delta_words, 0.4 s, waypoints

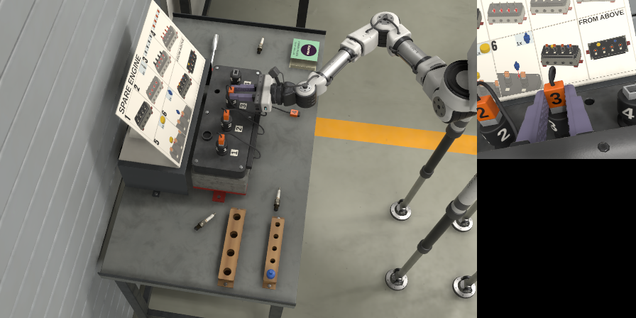R -16 1451 1043, -98 15 15, 15 0 99, 21. Base. Camera 1681, 0 87 48, 100 0 0

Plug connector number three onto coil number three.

R left 1 tipright 2 close 21 B501500500
